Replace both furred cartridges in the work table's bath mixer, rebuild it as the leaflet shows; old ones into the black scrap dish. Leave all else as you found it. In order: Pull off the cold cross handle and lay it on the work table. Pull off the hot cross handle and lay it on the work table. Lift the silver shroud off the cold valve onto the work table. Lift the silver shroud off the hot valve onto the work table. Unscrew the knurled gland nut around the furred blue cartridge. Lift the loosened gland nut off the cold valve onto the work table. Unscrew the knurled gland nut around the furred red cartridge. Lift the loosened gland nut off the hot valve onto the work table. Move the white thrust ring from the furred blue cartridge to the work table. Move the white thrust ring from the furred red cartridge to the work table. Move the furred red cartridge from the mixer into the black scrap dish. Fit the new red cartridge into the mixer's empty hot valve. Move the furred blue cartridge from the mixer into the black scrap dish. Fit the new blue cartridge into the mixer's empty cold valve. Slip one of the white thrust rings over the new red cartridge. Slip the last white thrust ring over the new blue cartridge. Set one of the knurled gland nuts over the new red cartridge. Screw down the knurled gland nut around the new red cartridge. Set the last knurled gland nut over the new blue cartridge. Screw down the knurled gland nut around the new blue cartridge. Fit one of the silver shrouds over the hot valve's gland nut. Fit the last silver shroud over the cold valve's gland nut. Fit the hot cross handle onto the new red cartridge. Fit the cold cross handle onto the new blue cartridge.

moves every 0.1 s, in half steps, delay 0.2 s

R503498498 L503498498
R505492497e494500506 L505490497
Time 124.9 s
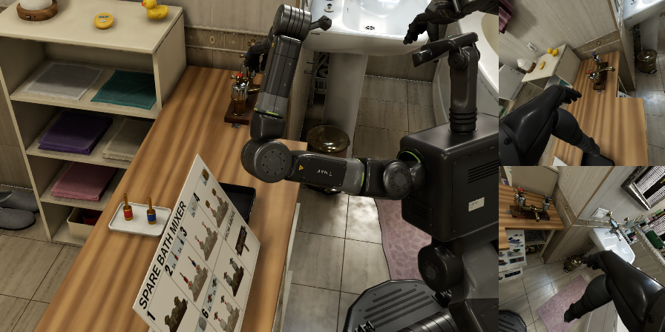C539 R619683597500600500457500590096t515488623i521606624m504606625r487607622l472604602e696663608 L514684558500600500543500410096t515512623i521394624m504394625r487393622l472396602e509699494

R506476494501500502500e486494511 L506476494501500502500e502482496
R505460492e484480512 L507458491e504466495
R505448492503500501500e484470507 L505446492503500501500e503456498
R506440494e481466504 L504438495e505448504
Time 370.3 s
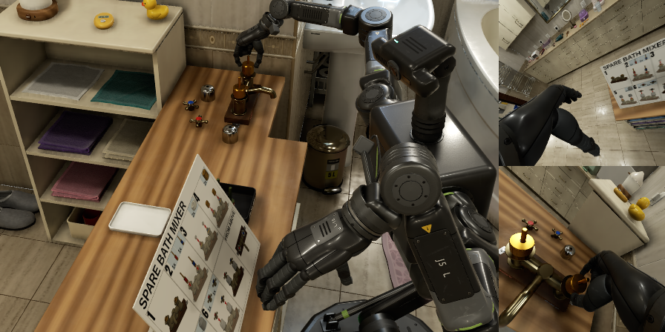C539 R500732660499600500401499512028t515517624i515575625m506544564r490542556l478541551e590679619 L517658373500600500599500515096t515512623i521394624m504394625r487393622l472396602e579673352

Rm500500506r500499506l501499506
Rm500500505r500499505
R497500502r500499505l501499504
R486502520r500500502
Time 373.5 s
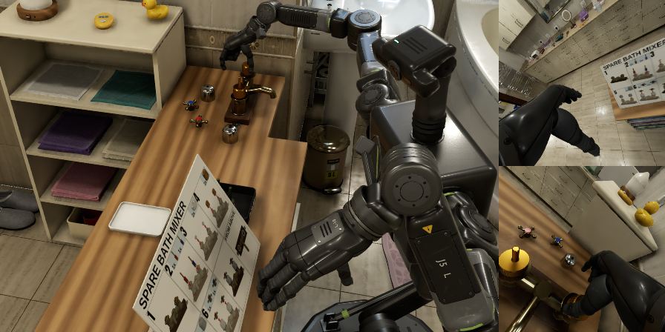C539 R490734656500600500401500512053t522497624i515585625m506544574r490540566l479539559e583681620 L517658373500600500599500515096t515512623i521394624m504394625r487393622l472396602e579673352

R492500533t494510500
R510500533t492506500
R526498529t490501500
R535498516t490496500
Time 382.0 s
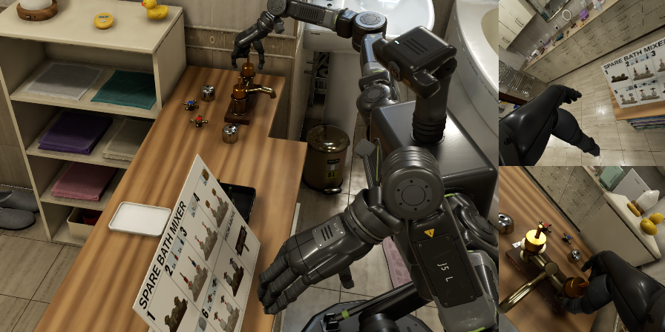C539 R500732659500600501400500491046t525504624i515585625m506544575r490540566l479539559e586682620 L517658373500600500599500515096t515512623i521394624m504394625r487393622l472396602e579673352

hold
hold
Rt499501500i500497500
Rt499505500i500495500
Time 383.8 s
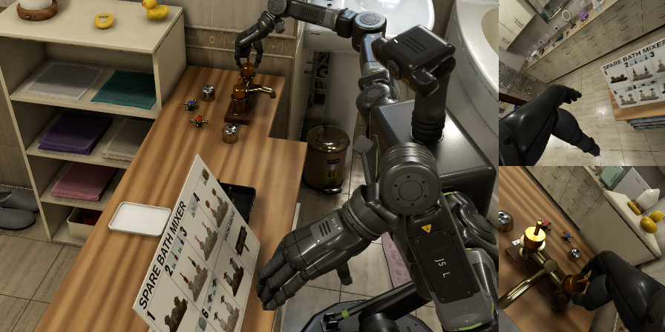C539 R500732660500600500400500491021t515521624i515569625m506544573r490540565l479539558e586683620 L517658373500600500599500515096t515512623i521394624m504394625r487393622l472396602e579673352

R501496497500530500500i503478493m500500497r500500497l501501497
R501496497500538500500t503525493i503476492m500500497
R501498497500540500500t506528492i503473490m500500497r500500497l500500498
R501496497500540500500t509528492m500500497l500500498e513460490
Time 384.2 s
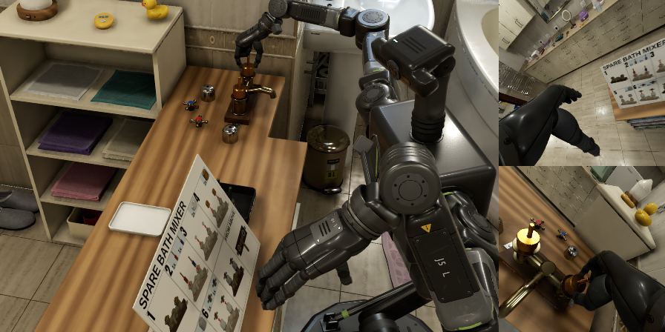C539 R500732660500600500400500505020t512522624i516568625m507544569r491540561l479540555e589681620 L517658373500600500599500515096t515512623i521394624m504394625r487393622l472396602e579673352

R501496497501540502500t511528492m500500497r499501497l500500498
R501496497501532502500t512528492m500500497l500501498
R501496497502520499500
R501496497502516499500t514528492m500501498r500501499l500501499
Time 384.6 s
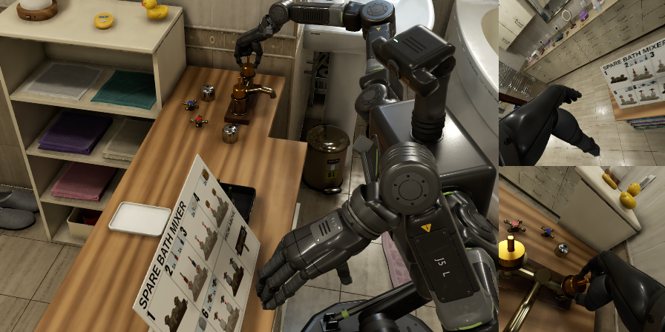C539 R500733660499600500405499533019t508522624i516568625m506544565r490541558l479540553e591673618 L517658374500600500599500515096t515512623i521394624m504394625r487393622l472396602e579672352

R501496497500496500500
Rt516529492r500501499l500501499
hold
hold
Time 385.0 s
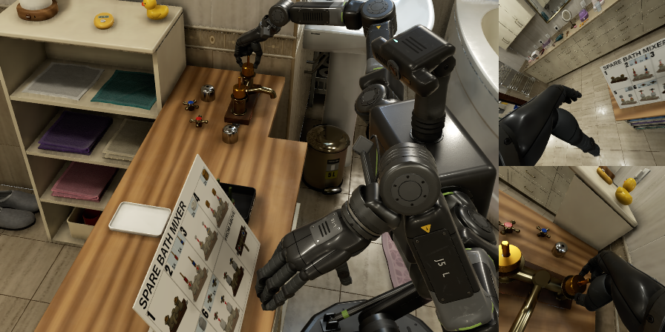C539 R500733660500600500406500535020t508522624i516567625m506545563r490542557l478541551e591671617 L517658373500600500599500515096t515512623i521394624m504394625r487393622l472396602e579673352

Rt515529491i503474491r500501499
Rt510518496i501484495r500501500
Rt502503500i501497500r500500501
Rt500499500i501501500r500499500
Rt500499500i501501500
R500498500t500498500i500501500
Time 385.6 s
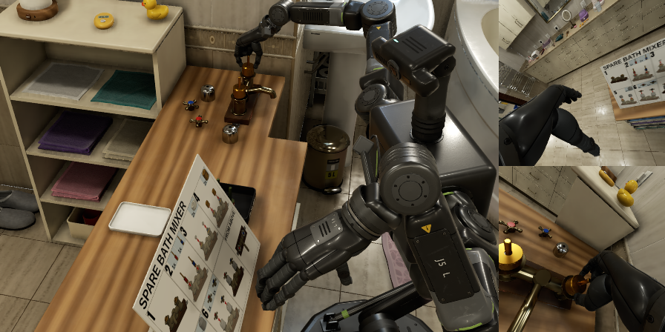C539 R500732660500600500406500534021t509521624i516569625m506545563r490542556l478542551e591672617 L517658373500600500599500515096t515512623i521394624m504394625r487393622l472396602e579673352

Rt500498500i500502500
Rt502494500i499507500m500499503r500499502l500499502
Rt504490500i499513500m500500506r500499506l501498505
Rt505490500i500513500m500500506r500499505l500499504
Ri500508500m500500504l500499502
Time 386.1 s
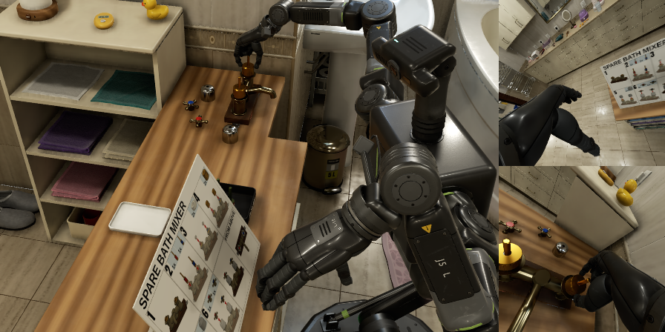C539 R500732660500600500406500535027t509517624i516573626m506545564r490541556l478541551e591672617 L517658373500600500599500515096t515512623i521394624m504394625r487393622l472396602e579673352

Rt502497500m500500504r500500502l500500502
Rm500499505r500500502
Rt501500500r500500502
Rr500500502l500500502
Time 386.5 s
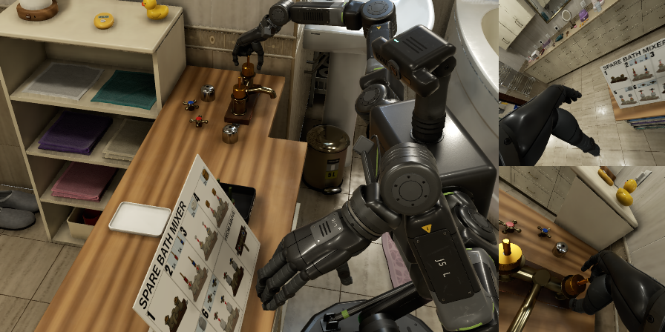C539 R500732660500600500406500535042t514508624i515585626m506545570r490540562l478540555e591672617 L517658373500600500599500515096t515512623i521394624m504394625r487393622l472396602e579673352

R501494497r500500502
R501482497r500500502
R500466496l501500501
R497454488
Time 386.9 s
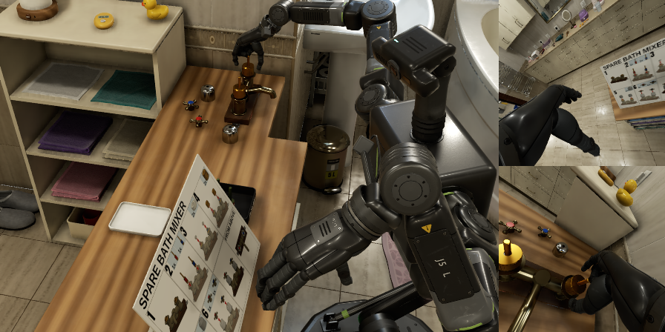C539 R500732660500600500406500535042t515508624i515586626m506544574r490540565l478540558e591672617 L517658373500600500599500515096t515512623i521394624m504394625r487393622l472396602e579673352

R493456469500496500500
R486476441500492500500l500499501
R480494419500488500500
R477502402500486500500
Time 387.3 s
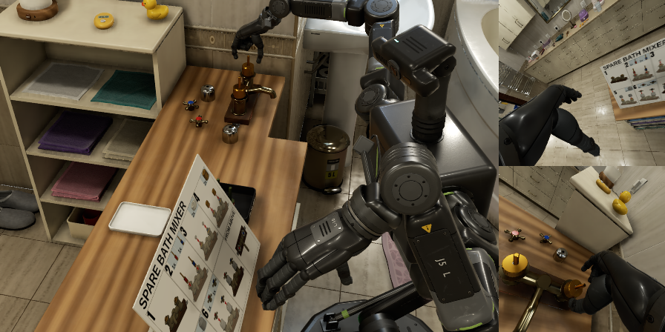C539 R499724656500600500406500533042t515508624i515586626m506544574r490540566l479540559e593669616 L517658373500600500599500515096t515512623i521394624m504394625r487393622l472396602e579673352

R476504393500484500500
R474508390500484500500
R474514390500484500500
R474524394500486500500
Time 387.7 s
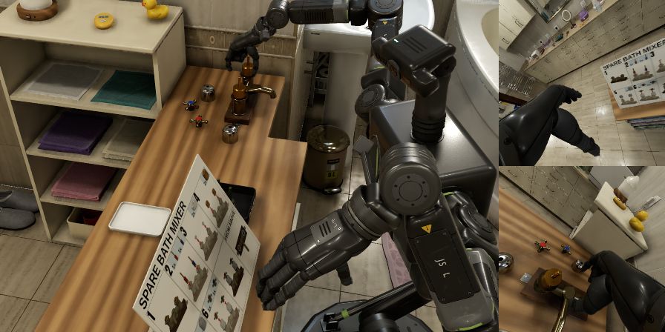C539 R495725635500600501403500523042t515508624i515586626m506544574r490540566l479539560e594665615 L517658373500600500599500515096t515512623i521394624m504394625r487393622l472396602e579673352

R476536400500486500500e472492500
R479552406497486499500
R479560415497488499500
R482562422498490501500
